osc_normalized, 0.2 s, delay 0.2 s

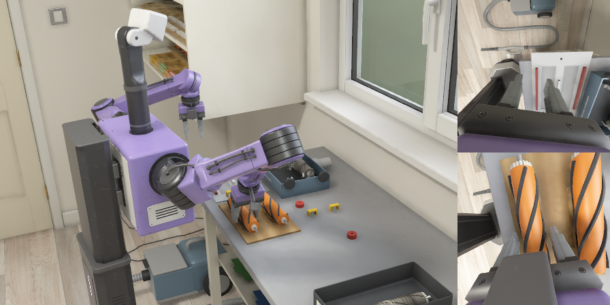R 333 -68 36, 4 34 -94, 99 -11 0, 60. L 355 381 157, 0 0 -100, 94 -33 0, 42. Base. Camera -382 -1545 964, 38 84 -40, 90 -44 -6

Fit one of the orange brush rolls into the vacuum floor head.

[0.000, 0.000, 0.043, 0.000, 0.000, 0.000, 0.36, 0.000, 0.000, 0.000, 0.000, 0.000, 0.000, 0.10, 0.000, 0.000, 0.000]
